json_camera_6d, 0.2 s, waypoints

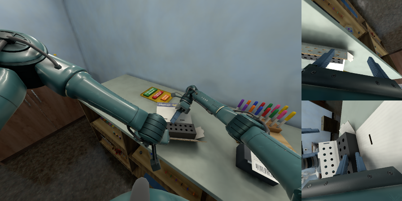R 128 119 588, -57 82 -4, 7 10 99, 24. L 2 169 438, -1 47 88, -99 -11 5, 102. Base. Head -4 36. Camera 494, 0 -81 -58
{"right": {"position": [0.128, 0.119, 0.588], "rotation": [-0.818, -0.563, 0.115, 0.073, 0.096, 0.993], "gripper": 0.024}, "left": {"position": [0.002, 0.169, 0.438], "rotation": [-0.118, 0.874, -0.472, -0.993, -0.109, 0.045], "gripper": 0.102}, "base": [0.000, 0.000, 0.000], "head": [-0.078, 0.621]}

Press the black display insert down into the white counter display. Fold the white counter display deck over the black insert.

{"right": {"position": [0.128, 0.130, 0.593], "rotation": [-0.826, -0.551, 0.119, 0.086, 0.086, 0.993], "gripper": 0.022}, "left": {"position": [0.002, 0.151, 0.453], "rotation": [-0.065, 0.878, -0.474, -0.994, -0.015, 0.108], "gripper": 0.104}, "base": [0.000, 0.000, 0.000], "head": [-0.078, 0.620]}
